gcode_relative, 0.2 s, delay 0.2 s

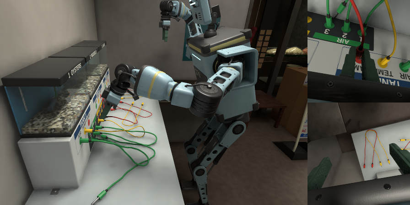R 294 -316 401, 0 0 -100, 0 100 0, 110. L 630 370 164, 49 1 -87, -2 100 0, 12. Base. Camera 479 1061 545, -8 -90 -42, -100 7 3

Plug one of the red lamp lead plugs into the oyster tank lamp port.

T2 G91 G1 X3.8 Y0.5 Z-8.5 A0.0 B0.0 C0.0 S0.0
